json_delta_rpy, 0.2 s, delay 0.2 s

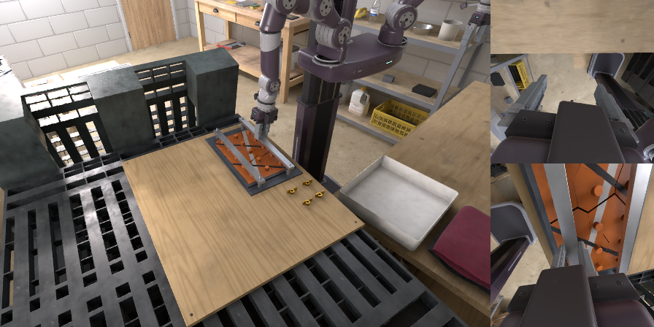R 78 -529 976, 0 -14 -99, 1 -99 14, 24. L 216 507 1207, 0 0 -100, 0 -100 0, 94. Base. Camera 905 -1067 1672, -66 37 -65, 50 87 -1

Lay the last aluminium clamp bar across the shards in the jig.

{"right": {"position": {"x": 0.2, "y": -0.2, "z": -6.6}, "grip": 0.01}}
